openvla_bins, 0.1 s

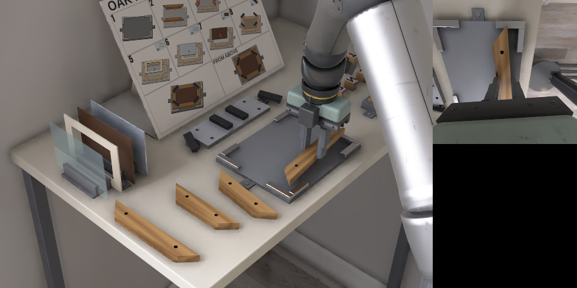R 188 8 1280, 0 80 60, 80 36 -48, 25. Camera 1665, 0 -80 -60

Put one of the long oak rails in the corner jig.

128 131 129 127 129 127 0
